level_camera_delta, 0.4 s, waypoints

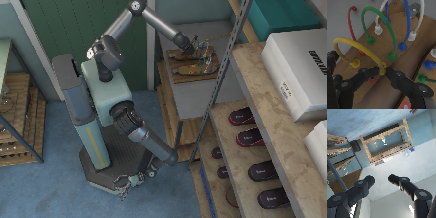R -230 1678 489, -94 7 -34, 30 -30 -91, 22, tips 0 -21 145, 23 103 129, 0 19 147, -23 103 129. L 231 1233 1232, 32 83 47, 71 12 -70, 6, tips 0 14 143, 23 -78 145, 0 -10 144, -23 -78 145. Base. Camera 2089, 4 84 54, 100 -4 0

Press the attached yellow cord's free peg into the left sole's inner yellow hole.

R500500500500500500500t500500500i500500500m500500500r500500500 L502504504501501500494t500469481i500500500m500543466r500500500 B500500500
